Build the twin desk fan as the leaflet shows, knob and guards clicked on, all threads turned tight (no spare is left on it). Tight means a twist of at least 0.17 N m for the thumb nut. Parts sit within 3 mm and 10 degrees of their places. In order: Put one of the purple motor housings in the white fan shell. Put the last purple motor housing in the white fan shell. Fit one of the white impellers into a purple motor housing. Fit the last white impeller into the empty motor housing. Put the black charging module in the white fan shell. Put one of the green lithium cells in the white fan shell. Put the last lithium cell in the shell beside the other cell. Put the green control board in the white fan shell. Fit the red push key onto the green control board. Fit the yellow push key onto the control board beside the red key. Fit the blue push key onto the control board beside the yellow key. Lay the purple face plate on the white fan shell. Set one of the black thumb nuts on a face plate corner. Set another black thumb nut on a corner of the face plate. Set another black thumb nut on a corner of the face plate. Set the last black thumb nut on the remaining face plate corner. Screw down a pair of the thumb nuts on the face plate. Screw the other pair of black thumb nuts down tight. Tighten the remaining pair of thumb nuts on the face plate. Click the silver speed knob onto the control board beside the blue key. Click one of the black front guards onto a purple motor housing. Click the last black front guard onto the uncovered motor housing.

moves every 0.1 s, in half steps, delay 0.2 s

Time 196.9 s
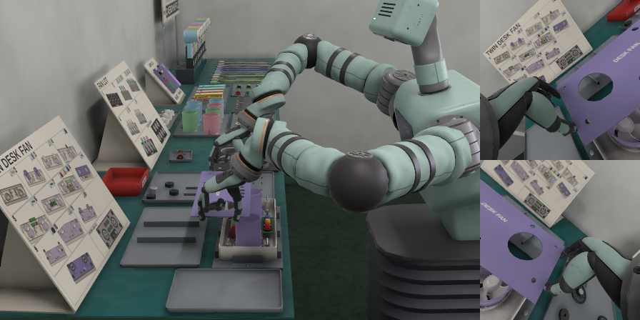C517 R492632646498599483400499503036t511506604i512573605m505536562e545569720 L489632571499598517600501497037t511494605i512427606m505464561e544587493

R528516498 L526516502
R510504498 L510504503
hold
hold
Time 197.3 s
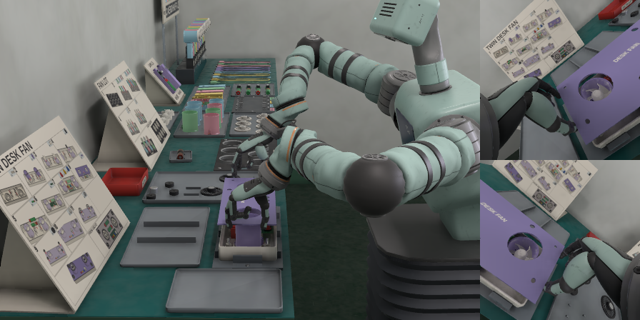C517 R501636645499598483400500504036t511506604i512573605m505536562e546570721 L498636571500598518600501497037t511494605i512427606m505464561e546588491

hold
R504498497 L504496502498502499500
R505500496 L503496499
R504504497 L503502499
R502508496498500499500 L502510501
